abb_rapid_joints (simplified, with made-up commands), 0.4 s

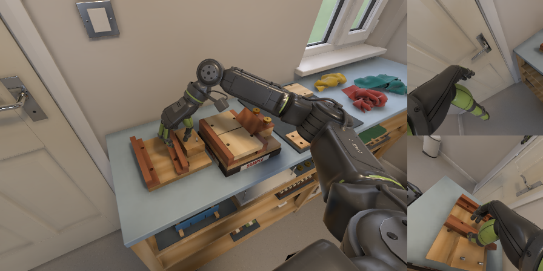R joints 73 46 -63 93 104 -75 -45, 490 -148 112, 4 2 -100, 6 100 3, 30, tips 15 24 124, 24 69 126, 6 69 125, -10 40 66, -21 39 60. L joints 110 65 -72 101 83 -93 35, 479 330 318, 0 -1 -100, -100 0 0, 96, tips 15 12 123, 21 -106 124, 4 -106 125, -13 -107 122, -28 -104 102. Torso joints 338. Base. Camera 96 -37 512, 65 -33 -69, -45 -89 0
T_ROB_R: MoveAbsJ [72.7,46.0,-63.0,92.6,103.6,-75.1,-45.3], v10, fine, tool0;
T_ROB_R: g_MoveTo 30.5;
T_ROB_R: Set_thumb [14.5,23.8,124.4];
T_ROB_R: Set_index [23.9,69.2,125.5];
T_ROB_R: Set_middle [5.8,69.4,125.5];
T_ROB_R: Set_ring [-9.8,40.0,65.9];
T_ROB_R: Set_little [-21.3,38.7,59.6];
T_ROB_L: MoveAbsJ [109.5,64.9,-72.4,101.4,83.5,-93.0,35.3], v10, fine, tool0;
T_ROB_L: g_MoveTo 96.0;
T_ROB_L: Set_thumb [15.3,12.1,123.0];
T_ROB_L: Set_index [21.1,-105.7,124.2];
T_ROB_L: Set_middle [4.0,-106.2,125.3];
T_ROB_L: Set_ring [-12.5,-106.9,121.5];
T_ROB_L: Set_little [-28.1,-104.4,102.2];
Set_torso [338.2];
Set_base [0.0,0.0,0.0];

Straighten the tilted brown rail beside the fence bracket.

T_ROB_R: MoveAbsJ [68.9,50.1,-62.8,101.2,101.6,-71.4,-43.1], v100, fine, tool0;
T_ROB_R: Set_thumb [14.7,23.2,124.4];
T_ROB_R: Set_index [23.8,69.1,125.5];
T_ROB_R: Set_middle [5.8,69.4,125.4];
T_ROB_R: Set_ring [-9.8,40.1,65.5];
T_ROB_R: Set_little [-21.0,38.8,59.1];
T_ROB_L: MoveAbsJ [109.5,64.8,-72.4,101.3,83.4,-93.0,35.2], v10, fine, tool0;
T_ROB_L: Set_thumb [14.9,11.5,123.1];
Set_base [0.0,-0.1,0.0];
